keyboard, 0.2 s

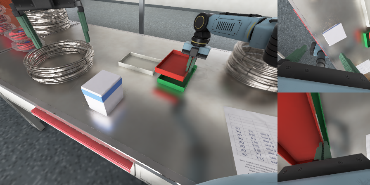R 252 368 539, -10 98 -15, 84 0 -55, 3. L -200 138 339, 0 100 0, 95 0 31, 110. Camera 456, 0 70 71, 100 0 0

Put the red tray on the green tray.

R> d1 f5 w2 x3
